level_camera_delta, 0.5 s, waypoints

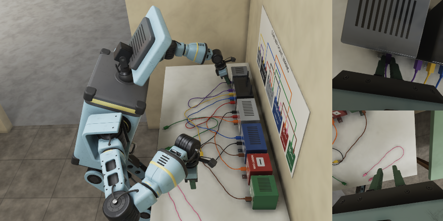R 10 1021 750, 5 100 -2, -6 -1 -100, 28. L 290 1218 1668, 37 93 -1, -5 1 -100, 14. Base. Camera 2042, -6 65 76, 100 9 0

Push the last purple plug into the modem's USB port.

R500500500 L499500500500500500517 B500500500
